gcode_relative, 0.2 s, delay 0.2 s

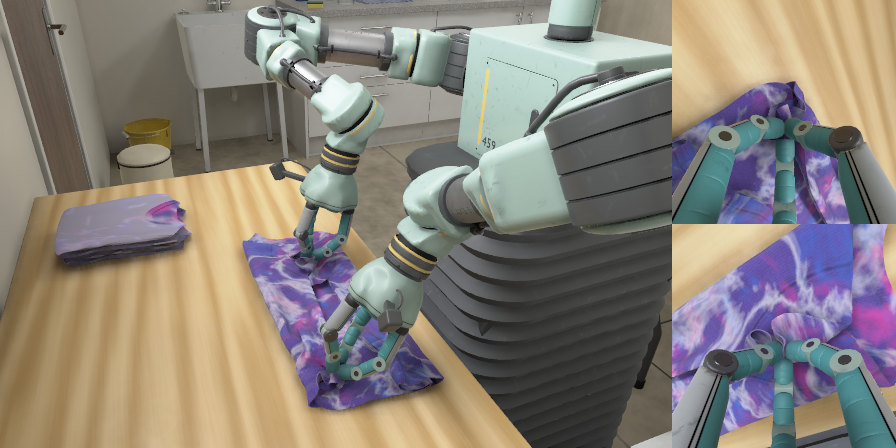R 403 -85 40, 31 1 -95, -82 -50 -27, 3, tips 0 -9 146, 9 5 145, -8 4 145. L 454 173 32, 54 0 -84, 84 0 54, 3, tips 0 8 146, 8 -4 144, -11 -5 145. Base. Camera 637 631 509, -32 -81 -49, -93 36 0

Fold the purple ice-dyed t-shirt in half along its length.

T1 G91 G1 X0.0 Y0.0 Z0.0 A0.0 B0.0 C0.0 S43.2
T1 M100 (thumb) 0.0 3.4 1.5
T1 M100 (index) -1.5 -1.2 0.7
T1 M100 (middle) 2.8 -1.5 0.6
T2 G91 G1 X-1.0 Y0.3 Z-1.1 A0.0 B0.0 C0.0 S42.9
T2 M100 (thumb) 0.0 -2.8 1.0
T2 M100 (index) -3.0 1.3 0.7
T2 M100 (middle) 1.9 1.1 0.8
